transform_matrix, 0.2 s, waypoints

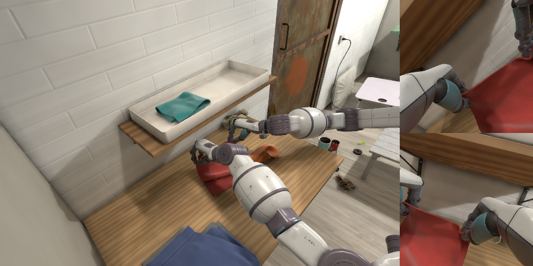R 929 -176 127, 51 12 -85, 80 -44 41, 0, tips 21 50 154, 30 63 155, 7 63 154. L 1032 -2 129, 44 -5 -90, -80 44 -41, 0, tips 19 -48 154, 31 -61 154, 4 -62 154. Base. Camera 689 638 844, 36 -71 -61, -92 -37 -11
right matrix: 0.330 0.796 0.507 0.929 0.889 -0.443 0.117 -0.176 0.318 0.412 -0.854 0.127; gripper: 0.000; thumb: 0.021 0.050 0.154; index: 0.030 0.063 0.155; middle: 0.007 0.063 0.154
left matrix: -0.417 -0.797 0.437 1.032 -0.895 0.444 -0.045 -0.002 -0.158 -0.410 -0.898 0.129; gripper: 0.000; thumb: 0.019 -0.048 0.154; index: 0.031 -0.061 0.154; middle: 0.004 -0.062 0.154
base: 0.000 0.000 0.000

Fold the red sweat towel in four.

right matrix: 0.424 0.747 0.513 0.918 0.849 -0.524 0.062 -0.180 0.315 0.409 -0.856 0.127; thumb: 0.026 0.086 0.137; index: 0.028 0.039 0.143; middle: 0.007 0.052 0.148
left matrix: -0.508 -0.746 0.431 1.042 -0.846 0.526 -0.088 -0.019 -0.161 -0.410 -0.898 0.130; thumb: 0.025 -0.085 0.137; index: 0.028 -0.038 0.144; middle: 0.007 -0.051 0.148
base: 0.001 0.000 0.000
